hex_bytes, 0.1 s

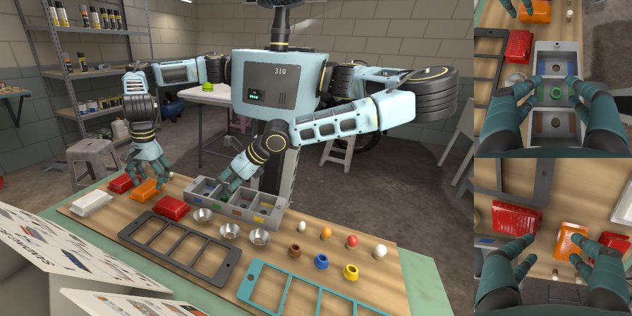R -243 378 557, 0 100 0, -98 0 22, 53, tips 19 -35 131, 19 34 131, -19 34 131, -19 -34 131. L -22 373 549, -57 79 23, 38 0 93, 32, tips 19 24 131, 19 -23 131, -19 -33 132, -19 34 132. Base. Camera 464, 2 47 89, 100 -4 0

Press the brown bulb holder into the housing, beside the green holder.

8008008008008008008688008008008008008008008008008008008007357747558157FC7EEB5D800800800800800800800800800800800800800800800
